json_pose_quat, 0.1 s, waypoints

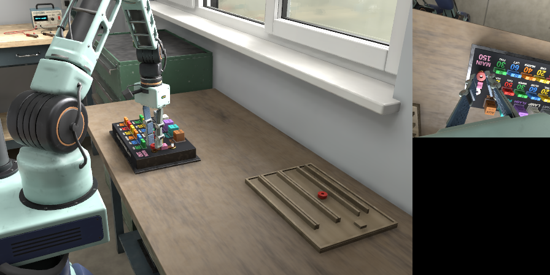R 352 383 86, 0 0 -100, -45 89 0, 24. Base. Camera -15 -785 645, 39 82 -41, 91 -42 0
{"arm": {"position": [0.352, 0.383, 0.086], "rotation": [0.000, 0.232, -0.973, -0.002], "gripper": 0.024}, "base": [0.000, 0.000, 0.000]}

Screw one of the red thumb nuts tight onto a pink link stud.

{"arm": {"position": [0.351, 0.382, 0.086], "rotation": [0.000, -0.090, -0.996, -0.002], "gripper": 0.022}}
